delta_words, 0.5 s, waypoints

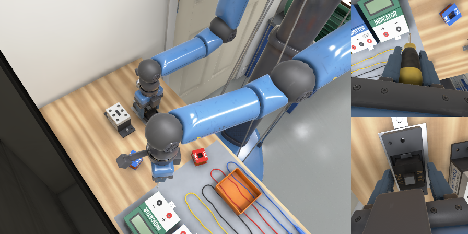R -24 870 573, 0 100 0, -77 0 -63, 63. L 20 684 252, 0 100 0, -13 0 99, 30. Base. Camera 911, 8 85 53, 100 -9 0

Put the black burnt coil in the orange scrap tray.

R right 1 tipaway 0 close 27 L right 0 close 29 B500500500
